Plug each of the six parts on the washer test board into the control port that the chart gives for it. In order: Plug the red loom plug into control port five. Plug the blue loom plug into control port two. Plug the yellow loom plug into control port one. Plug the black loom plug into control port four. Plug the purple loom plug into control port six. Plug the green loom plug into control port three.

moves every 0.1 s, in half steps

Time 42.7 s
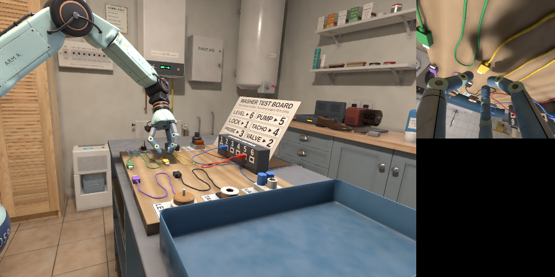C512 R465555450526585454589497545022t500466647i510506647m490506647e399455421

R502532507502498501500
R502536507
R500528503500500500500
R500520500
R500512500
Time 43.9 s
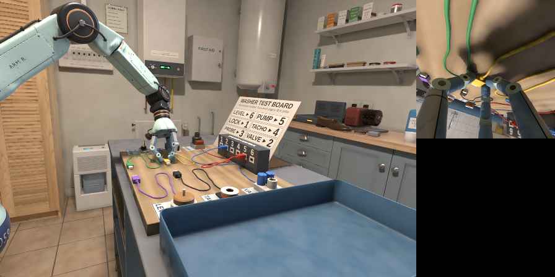C512 R465563451526585455589497545015t500471647i507505647m493504648e402459424

Rt500502500i498499499m502499499
Rt500513494i485491489m516491488
Rt500525488i473484476m529483475
R501498498t500528486i469482472m531482471
R502486501502496501500t500522490i475485479m526485478
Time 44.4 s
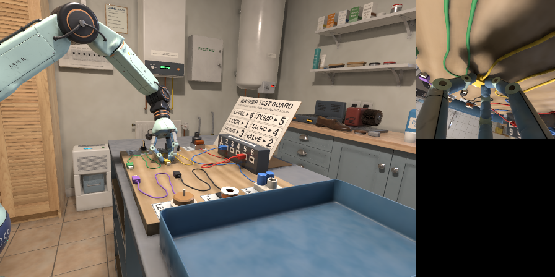C512 R465562451526585455589497546010t500473646i505503645m495503646e402459424

R503474502502492504500
R505468504502486504500
R507468508504480505500
R512468514505472506500
R518472516506464509500
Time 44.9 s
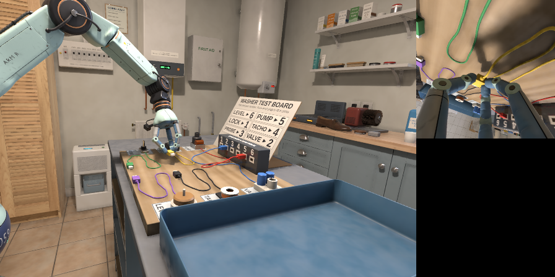C512 R468554454529588463579500562010t500473646i505503646m495503646e399455420

R524472521507456510500
R528474526508448509500
R531478529508444506500
R531484529508444503500t500523489i474485477m527484476
R534488531506446499500t500522490i474485479m526485478
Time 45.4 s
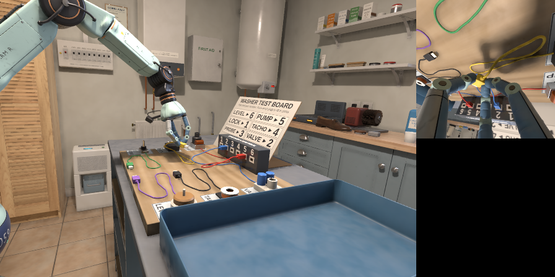C512 R476548462536592486540499592010t500473646i505503645m495503646e398451415

R536494532504444498500t500525488i472484475m528483474
R537498531504444495500t500522490i475485479m525485478
R539500532505444494500t500525488i472484475m528483474
R539502532503444490500t500527486i469482471m531482470
R540504533502446487500t500530484i467481467m534480466
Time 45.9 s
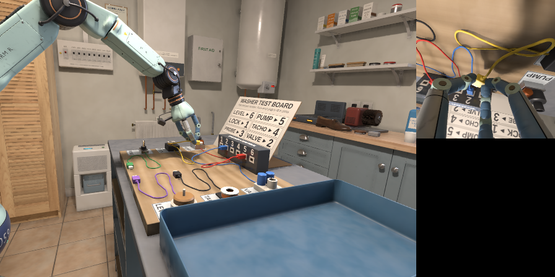C512 R487548471543590509488496599009t500473646i505503645m495503646e401451414

R540508530502450487500
R539512527502454484500
R536520525501466486500
R533522523500476490500
R531520519501486496500
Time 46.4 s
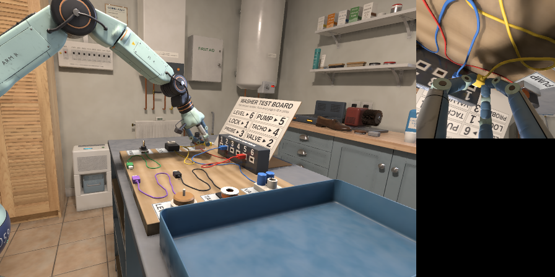C512 R497552478547585524456498590009t500474646i505503645m495503646e406456415

R530512517t500525489i472483475m529483474
R522506511t500521491i475485480m525485479
R511502506i475485479
R503498502501500498500
hold
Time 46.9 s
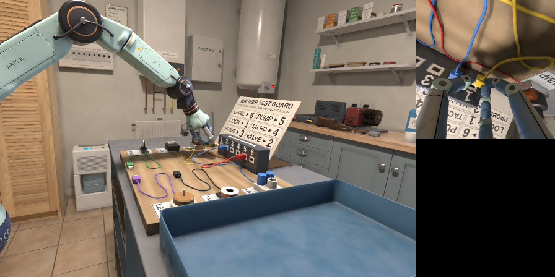C512 R501554480547584525455498589010t500473646i505503646m495503646e409460417

R500500500
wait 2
R506502499501498498500
R513502500502496497500
R514502501
R510500503501500498500
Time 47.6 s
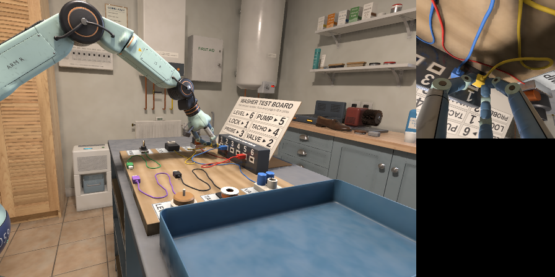C512 R503554481548584527454498589010t500473646i505503646m495503646e410461416

R506500505
R506500505
R509500504
R509500504
R509500504t500523489i473485477m527484476
